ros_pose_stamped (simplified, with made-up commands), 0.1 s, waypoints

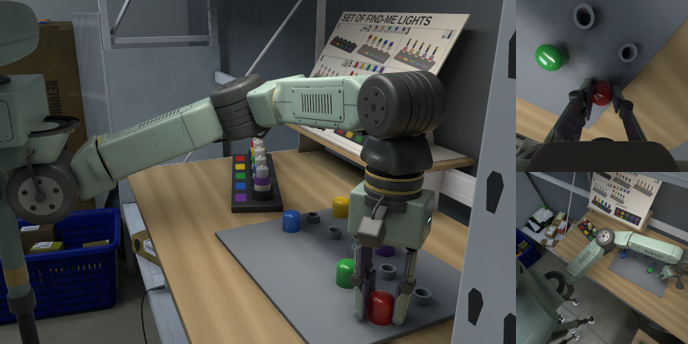R 676 -366 30, 0 0 -100, 74 -67 0, 30. Base. Camera 426 -828 376, 19 92 -33, 98 -20 -1
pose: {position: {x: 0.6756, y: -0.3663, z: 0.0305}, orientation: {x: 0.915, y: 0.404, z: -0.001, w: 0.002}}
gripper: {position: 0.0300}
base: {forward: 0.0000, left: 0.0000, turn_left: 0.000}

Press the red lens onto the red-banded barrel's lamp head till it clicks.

pose: {position: {x: 0.6756, y: -0.3663, z: 0.0605}, orientation: {x: 0.915, y: 0.404, z: -0.001, w: 0.002}}
gripper: {position: 0.0218}
base: {forward: -0.0002, left: 0.0001, turn_left: 0.000}
